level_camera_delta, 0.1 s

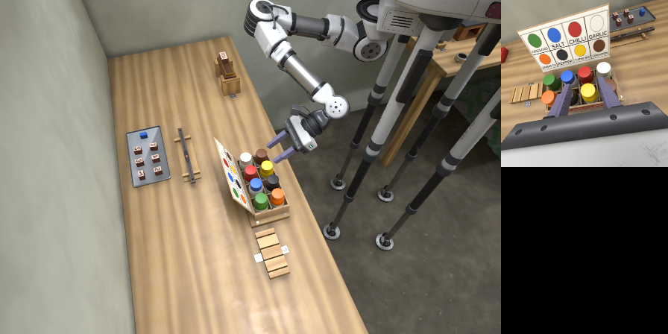R 68 804 608, -77 59 -24, -30 0 95, 49. Base. Camera 1755, 0 82 57, 100 0 0

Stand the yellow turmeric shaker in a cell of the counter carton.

R527457508500500501540
